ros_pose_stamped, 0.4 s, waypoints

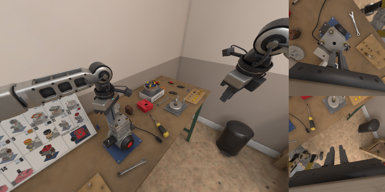R 409 -362 317, 28 -11 -95, 32 -93 20, 15. L 487 73 198, 0 -1 -100, -93 37 0, 9. Base. Camera 128 -14 542, 82 -13 -55, -16 -99 0
right_pose: {position: {x: 0.4094, y: -0.3618, z: 0.3173}, orientation: {x: 0.973, y: 0.174, z: 0.130, w: 0.079}}
right_gripper: {position: 0.0152}
left_pose: {position: {x: 0.4865, y: 0.0731, z: 0.1982}, orientation: {x: 0.560, y: -0.829, z: 0.003, w: 0.003}}
left_gripper: {position: 0.0093}
base: {forward: 0.0000, left: 0.0000, turn_left: 0.000}

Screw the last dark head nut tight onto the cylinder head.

right_pose: {position: {x: 0.4097, y: -0.3619, z: 0.3169}, orientation: {x: 0.973, y: 0.174, z: 0.130, w: 0.079}}
left_pose: {position: {x: 0.4843, y: 0.0761, z: 0.1981}, orientation: {x: 0.211, y: -0.977, z: 0.001, w: 0.004}}
left_gripper: {position: 0.0004}
base: {forward: 0.0000, left: 0.0001, turn_left: 0.000}
